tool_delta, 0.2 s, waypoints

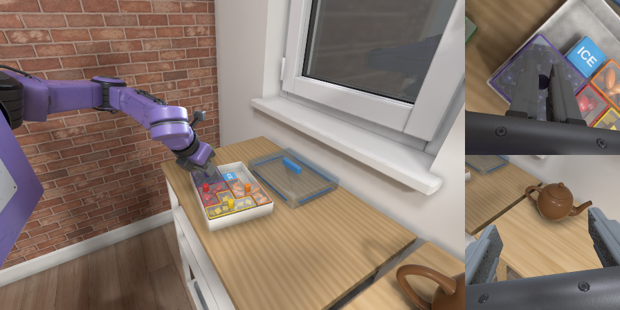R 122 107 -120, 46 37 80, 87 -35 -34, 94. L -72 365 535, 29 85 44, 83 0 -55, 15. Base. Camera 425, 0 51 86, 100 1 0

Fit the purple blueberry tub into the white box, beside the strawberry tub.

R500500500 L500500500500500500512 B500500500
